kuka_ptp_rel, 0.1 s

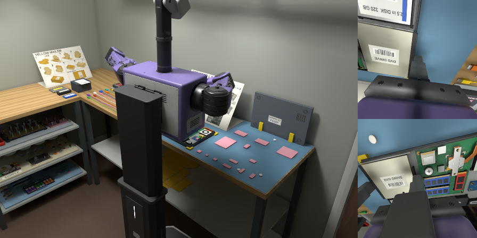R joints 88 -20 63 63 -59 -74 108, 413 185 40, 2 4 -100, -11 -99 -5, 0. L joints 110 67 38 111 -75 -64 51, 426 332 32, 0 -6 -100, 10 99 -6, 0. Torso joints 842. Base. Camera -812 -776 840, 69 56 -45, 63 -77 1

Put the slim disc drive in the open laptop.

R: PTP_REL {A1 1.12, A2 0.18, A3 0.48, A4 0.56, A5 0.94, A6 -0.58, A7 0.23}
L: PTP_REL {A1 0.06, A2 -0.22, A3 -0.03, A4 0.32, A5 -0.14, A6 0.03, A7 0.53}
